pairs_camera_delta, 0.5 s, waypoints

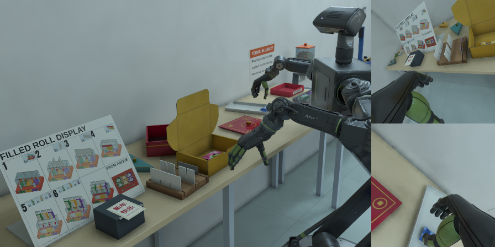R 419 -154 2236, 4 94 33, -78 -18 59, 47, tips 15 16 125, 21 78 125, 4 78 125, -12 78 122, -27 81 110. L 215 135 1345, 5 94 35, 100 -5 -1, 96, tips 15 12 123, 21 -106 124, 4 -106 125, -13 -107 122, -28 -104 102. Base. Camera 740, -5 -94 -34

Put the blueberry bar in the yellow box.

R: position x=+60 y=-18 z=+83 rotation rx=+0.4 ry=+0.3 rz=+0.3 grip=+1 thumb thumb_x=+0 thumb_y=+0 thumb_z=+0 index index_x=+0 index_y=+0 index_z=+1 middle middle_x=+0 middle_y=+0 middle_z=+0 ring ring_x=+0 ring_y=+0 ring_z=+0 little little_x=+0 little_y=+0 little_z=+0 | L: position x=+0 y=+0 z=+0 rotation rx=+0.0 ry=+0.0 rz=-0.1 | base forward=+0 left=+0 turn_left=+0.0
